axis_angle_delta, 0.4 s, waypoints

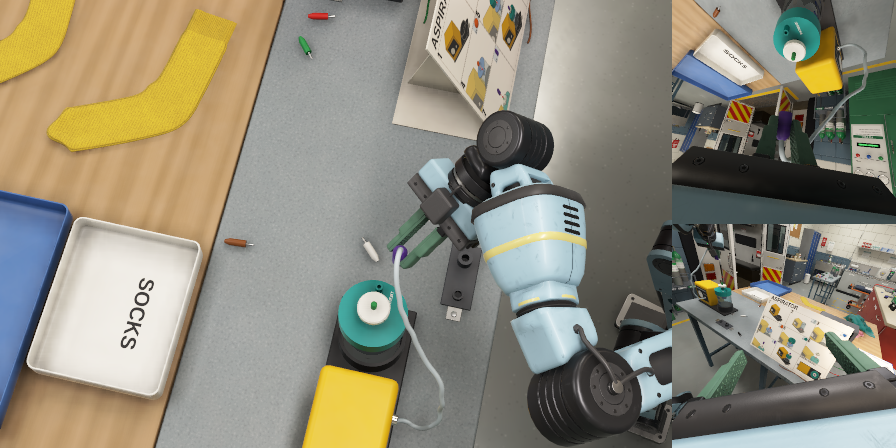R 308 -340 374, 72 63 -29, 69 -61 39, 110. L 511 378 358, 37 64 -67, -86 51 0, 18. Base. Camera 381 831 1638, 16 -33 -93, -90 -43 -1

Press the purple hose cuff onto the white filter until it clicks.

right position: 0.0 0.0 0.0
left position: 1.5 2.7 -10.0; rotation: 0.66 0.48 -0.58 0.1; gripper: 0.8
base: 0.0 0.0 0.0
